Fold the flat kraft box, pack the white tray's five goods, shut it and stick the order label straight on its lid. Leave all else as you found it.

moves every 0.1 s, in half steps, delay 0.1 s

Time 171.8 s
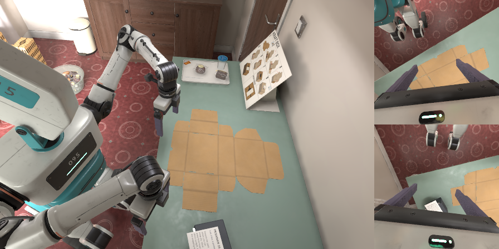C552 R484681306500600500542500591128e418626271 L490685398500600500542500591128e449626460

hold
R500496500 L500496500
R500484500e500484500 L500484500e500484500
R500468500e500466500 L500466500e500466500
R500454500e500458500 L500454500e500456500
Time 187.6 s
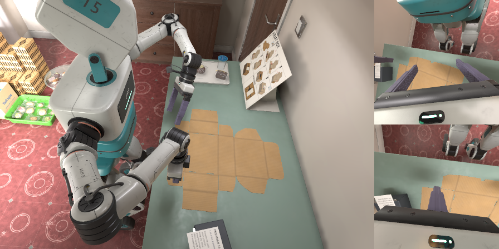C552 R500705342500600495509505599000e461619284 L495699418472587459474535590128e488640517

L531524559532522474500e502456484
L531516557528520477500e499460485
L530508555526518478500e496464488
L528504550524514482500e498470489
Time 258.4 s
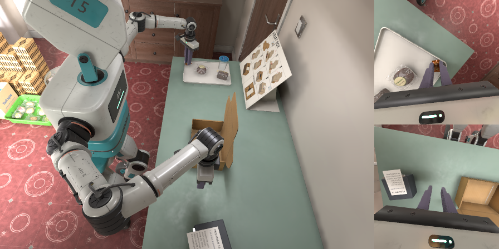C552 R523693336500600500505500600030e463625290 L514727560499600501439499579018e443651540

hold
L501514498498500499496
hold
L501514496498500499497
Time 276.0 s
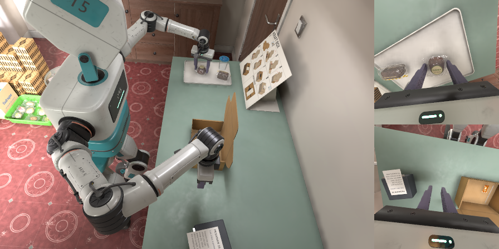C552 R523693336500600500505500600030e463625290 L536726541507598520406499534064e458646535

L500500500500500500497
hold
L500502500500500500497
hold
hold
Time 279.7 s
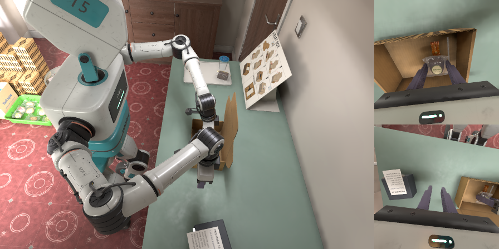C552 R523693336500600500505500600030e463625290 L542726405520598498507500600059e501643475

hold
hold
hold
hold
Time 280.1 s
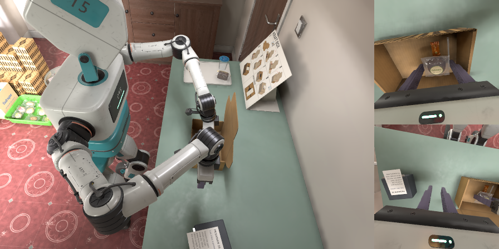C552 R523693336500600500505500600030e463625290 L542726405520598498507500600086e501643474

hold
hold
L500446500500496500500
L500394500500494500500
L500374500499492502500
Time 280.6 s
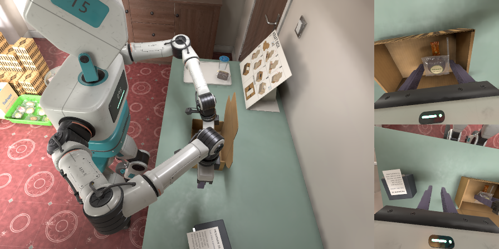C552 R523693336500600500505500600030e463626290 L542722405520598499506500600086e501641475

L500378500501490503500
L500378500501490503500e484438485
L499382502501492503500
L499392513501490503500
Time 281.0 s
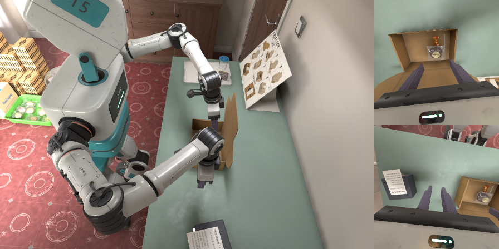C552 R523693336500600500505500600030e463625290 L542694405519598500499500600086e498627474

L501412530499480504497
L501448563495458509500
L498480594493438512500
L497500613492430514500
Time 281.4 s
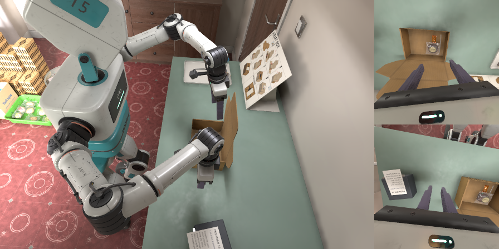C552 R523693336500600500505500600030e463625290 L542675413515599501480502598086e495619477

L498508620492428516500e477504581
L500512620492428516497e477510577
L503512619492430514500e473518575
L512514618489430511497e469520574
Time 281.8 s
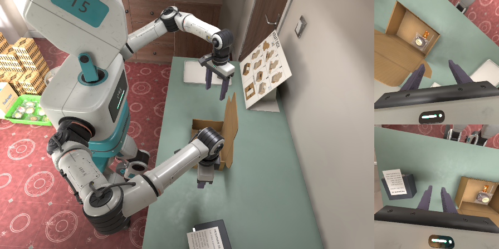C552 R523693336500600500505500600030e463625290 L541676439504600499431503572080e490621495

L521514618489428506500
L528518614487428501497
L535522613484430496500
L541522610485430494497
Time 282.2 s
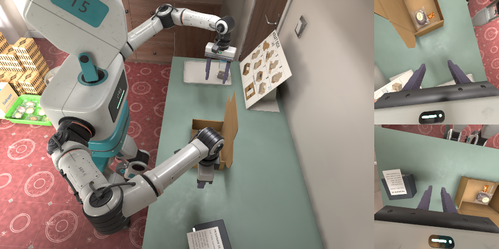C552 R523693336500600500505500600030e463625290 L546679465501600490403503525074e482626511

L544522612485430494500
L545522610485430494497
L547522611486430492500e473518530
L547522611486430492497e476512523
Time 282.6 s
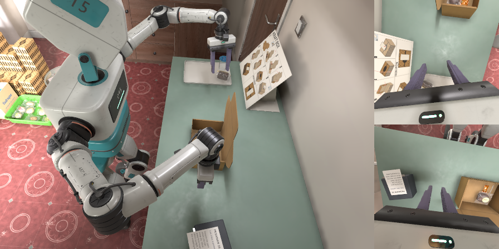C552 R523693336500600500505500600030e463625290 L555684490513597481405507470068e475633521

L545522610485430494500
L545524610485428494497
L545528605486432492500
L536546583490444494497
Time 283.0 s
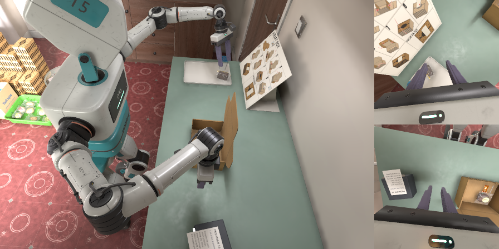C552 R523693336500600500505500600030e463625290 L565690515528594481436503424062e472636525

L525570557493460495500
L514594529498476495500
L505604508500488496500
L501568498
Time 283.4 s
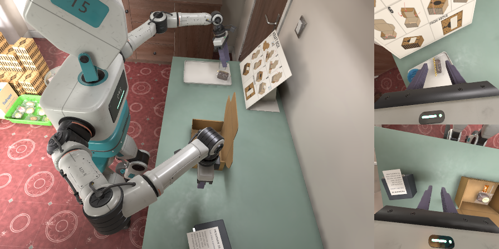C552 R523693336500600500505500600030e463625290 L571705529536592485464499407059e472643526

L501522498501498498500
hold
hold
L497520497500506500500
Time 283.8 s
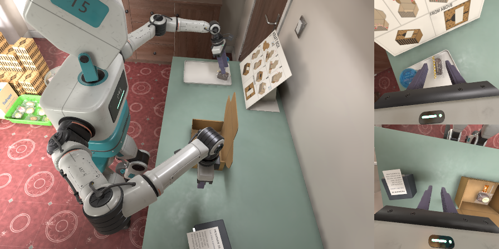C552 R523693336500600500505500600030e463625290 L571713529538591486466500406059e471646527

L494542493500512500500
L495550496
L498546499
L500532500
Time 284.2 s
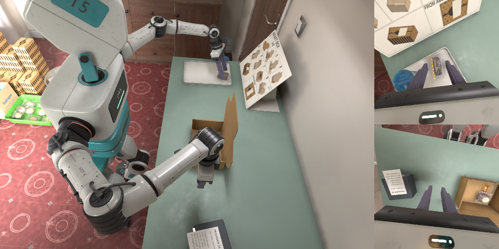C552 R523693336500600500505500600030e463625290 L570721528537591484461500408059e471649527

L501516498
hold
hold
hold
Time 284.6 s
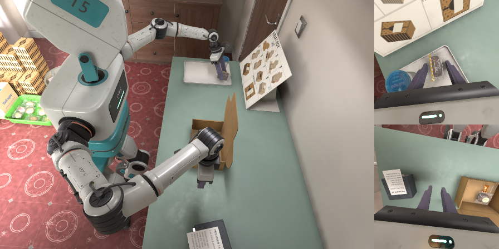C552 R523693336500600500505500600030e463625290 L570725528537591484461500408059e472651527

L499500502500502500497
hold
hold
L501500498500498500497
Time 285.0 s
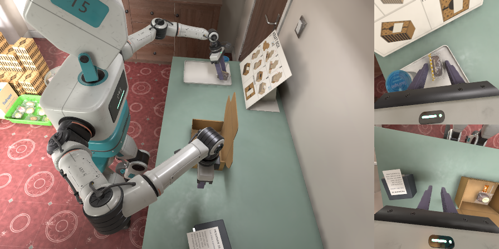C552 R523693336500600500505500600030e463625290 L570725528537591484461500408056e472651527

hold
L500500500500500500497
hold
L500500500500500500497
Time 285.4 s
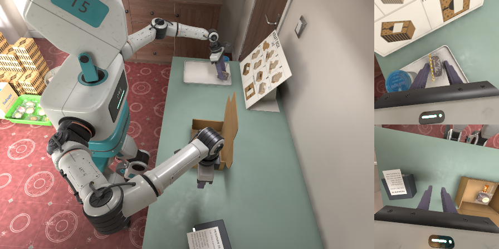C552 R523693336500600500505500600030e463625290 L570725528537591484461500408050e471651527

hold
L500500500500500500497
hold
L500500500500500500497
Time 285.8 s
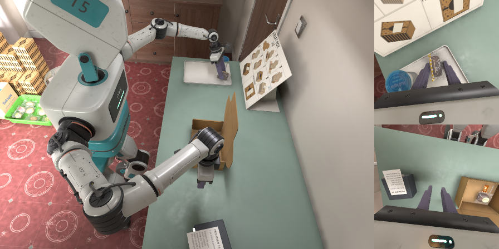C552 R523693336500600500505500600030e463625290 L570725528537591484461500408044e471651527

hold
L500500500500500500497
hold
L500500500500500500497
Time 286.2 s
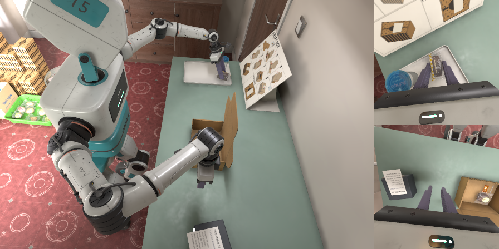C552 R523693336500600500505500600030e463625290 L570725528537591484461500408038e471651527

hold
L500500500500500500497
hold
L500500500500500500497
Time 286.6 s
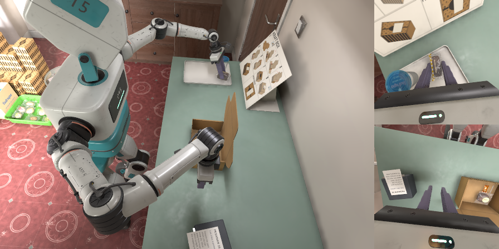C552 R523693336500600500505500600030e463625290 L570725528537591484461500408033e471651527

hold
L500500500500500500497
hold
L500500500500500500497
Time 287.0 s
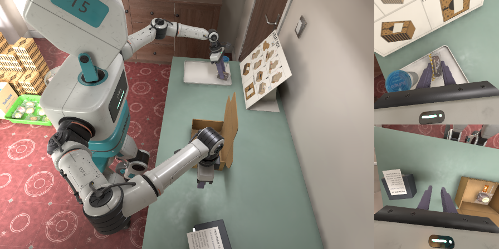C552 R523693336500600500505500600030e463625290 L570725528537591484461500408027e471651527

hold
L500500500500500500497
hold
L500500500500500500497
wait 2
L500486500
L498470495500502500500
L488454470500508500500e486474509
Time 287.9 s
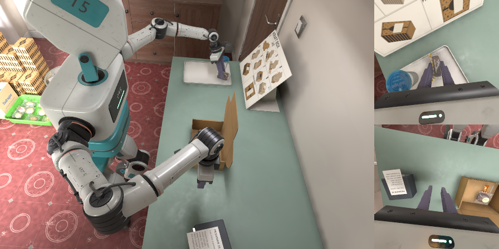C552 R523693336500600500505500600030e463625290 L570724528537591484461500408025e471651527

L478448442500516500500
L466456416499522502500
L458472398499526502500
L457480391500528500500
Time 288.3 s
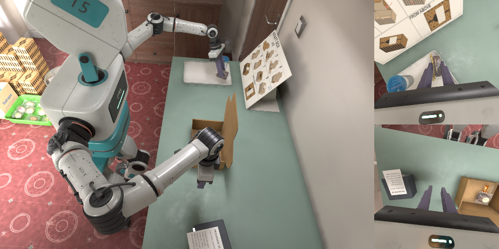C552 R523693336500600500505500600030e463626290 L565714516535591480451500413025e467646530

L457480391500528500500
L456480388497528501500
L456482388497530501500e503488497
L457480389499530502500e512486492
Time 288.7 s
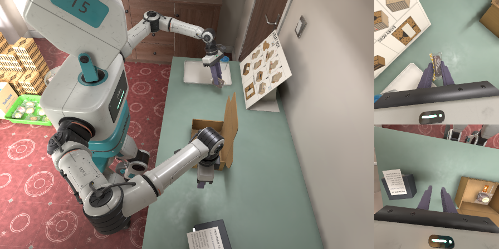C552 R523693336500600500505500600030e463626290 L556710491531591474434501425025e463645532

L457480389499528502500e518486488
L458484387497528501500e524484482
L460484388497528501500
L463484387499528502500
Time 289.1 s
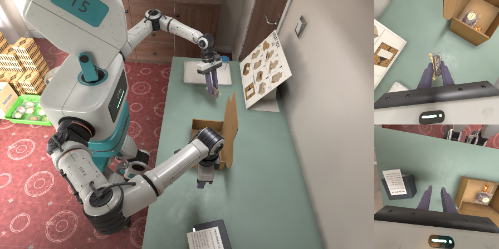C552 R523693336500600500505500600030e464625290 L546705466524591467419500441025e467641529

L467488386499528502500
L470490385498530499500
L470492383498530499500
L473492382498528499500e554484438
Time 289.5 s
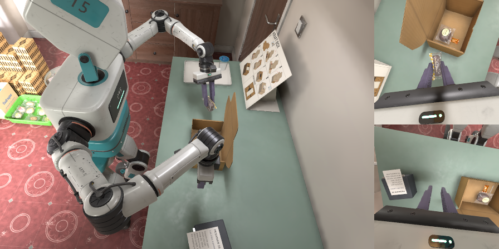C552 R523693336500600500505500600030e463625290 L538703441516592463408500461025e477638521

L475494383499528502500e553480430
L477494384500528500500
L477496384498528499500
L475498387498528499500
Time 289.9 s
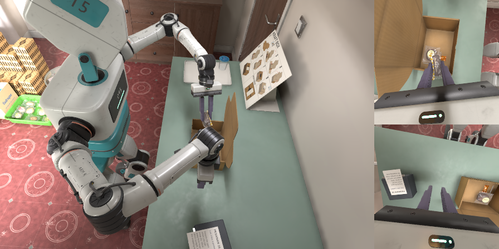C552 R523693336500600500505500600030e464625290 L533701415507592461402500482025e489635505

L477504394498526499500
L481524411498522499500
L487550435498518499500
L493580463498512499500e516536465
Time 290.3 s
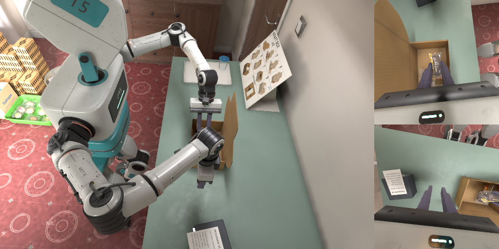C552 R523693336500600500505500600030e464625290 L528703391499592460400499502025e498636487

L498596484
L500580496
L499552502
L499526502
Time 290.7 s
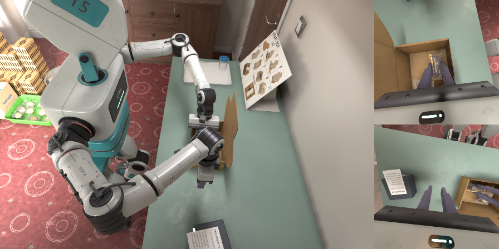C552 R523693336500600500505500600030e463625290 L527722386496591460400499507025e501645481

L499512502500500500523
hold
hold
L500500500
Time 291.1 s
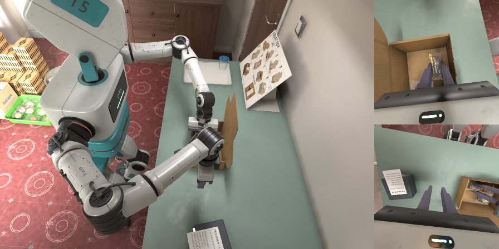C552 R523693336500600500505500600030e463625290 L526725386497591459400500507025e501647481

hold
hold
hold
hold
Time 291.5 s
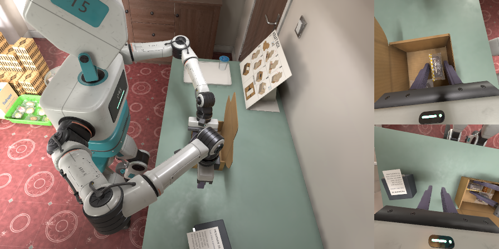C552 R523693336500600500505500600030e463625290 L526725386497591459400500507048e501647481

hold
L501450503500498500500
L503404510500494500504
L510408534500484500500
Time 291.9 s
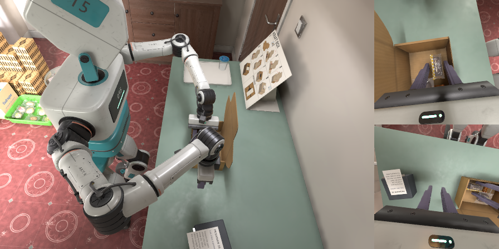C552 R523693336500600500505500600030e463625290 L527718386497591459400500506048e500645482

L517442560500474500509
L525470589500466500500e470474572
L531490609499460502511e461484584
L533498618499458502500e454490585
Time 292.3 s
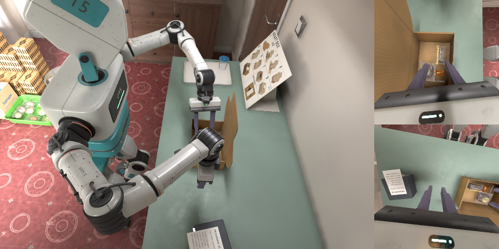C552 R523693336500600500505500600030e463625290 L531706402507591460401500484062e495636494

L533500618502458501505
L531500617502458501500
L533500618502458501505
L533498618502458501500
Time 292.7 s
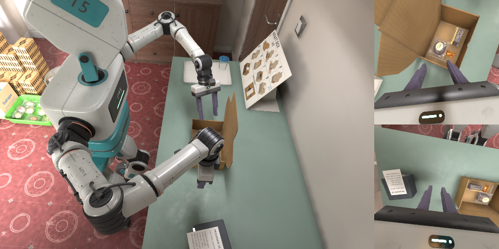C552 R523693336500600500505500600030e463625290 L538706429519591464412499452072e484636512

L533500618502458501506
L533500618502458501500e450502545
L533498618500458500504
L533498618500456500500
